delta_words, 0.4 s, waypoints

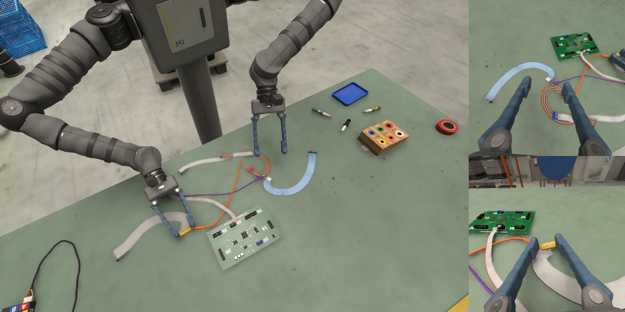R -215 670 195, 49 40 -78, -81 -12 -57, 36. L 66 588 413, 3 74 -67, -100 0 -5, 70. Camera 692, -7 83 56, 100 9 0

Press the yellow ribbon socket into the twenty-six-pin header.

R left 4 down 11 near 4 tipaway 10 cw 1 tipright 1 close 2 L right 0
